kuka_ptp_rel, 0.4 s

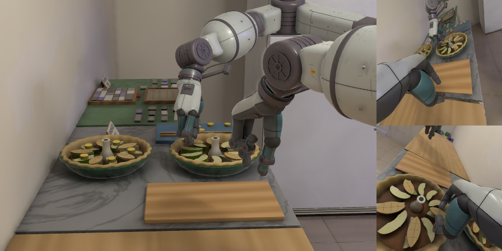R joints 143 55 -115 102 119 -46 -37, 740 -197 58, 0 -1 -100, 33 94 -1, 8, tips 24 36 134, 26 75 136, 9 55 84. L joints 146 65 -104 122 104 -52 -7, 637 180 146, 0 0 -100, -49 87 0, 14, tips 21 -34 153, 23 -83 155, 8 -54 93. Torso joints 290. Camera 825 1078 513, -6 -95 -30, -100 6 0

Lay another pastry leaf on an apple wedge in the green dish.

R: PTP_REL {A1 -2.21, A2 -0.15, A3 0.79, A4 -0.72, A5 0.20, A6 0.62, A7 -1.90}
R: GRIP(0.0)
L: PTP_REL {A1 0.04, A2 0.03, A3 0.01, A4 0.07, A5 -0.02, A6 -0.01, A7 0.05}
L: GRIP(14.2)
